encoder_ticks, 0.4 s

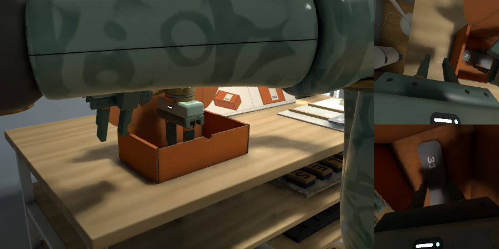R joints 92 -11 -95 58 117 -100 14, 509 100 20, -1 0 -100, 100 -8 -1, 51. L joints 93 65 -83 123 100 -95 84, 494 275 112, 37 -3 -93, -7 -100 1, 30. Torso joints 279. Base. Camera -51 585 322, 71 -64 -31, -67 -74 0
3097,1928,968,2704,3375,910,2212,51,3111,2783,1105,3448,3182,963,3004,30,279,0,0,2048

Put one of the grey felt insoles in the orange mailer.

3093,1928,967,2703,3370,913,2209,67,3111,2783,1105,3448,3182,964,3004,30,279,0,0,2048
